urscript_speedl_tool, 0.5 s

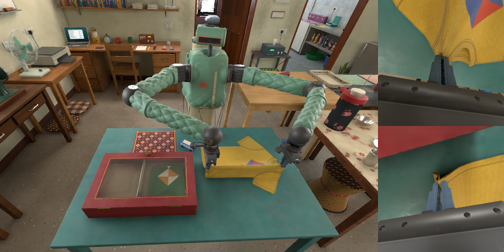R 119 732 578, 0 100 0, -4 0 100, 5. L 517 731 597, 0 100 -1, -5 1 100, 3. Base. Camera 813, 2 63 78, 100 -3 0

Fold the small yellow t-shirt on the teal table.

speedl(in_tool([-0.011, -0.026, -0.135, 0.05, 0.00, -0.01]), a=5) # right
rq_move(240) # right
speedl(in_tool([-0.011, -0.028, -0.136, 0.04, 0.00, -0.02]), a=5) # left
rq_move(255) # left
set_base([0.000, 0.000, 0.000])
